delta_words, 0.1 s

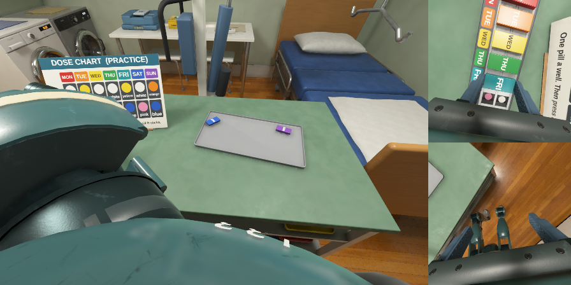R 372 154 38, 0 100 0, 71 0 -71, 110. L -485 459 411, -20 98 4, 14 -1 99, 57. Base. Head 45 47. Camera 500, 0 73 68, 100 0 0

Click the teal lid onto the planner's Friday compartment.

R right 0 L up 2 tipaway 0 open 11 B500500500
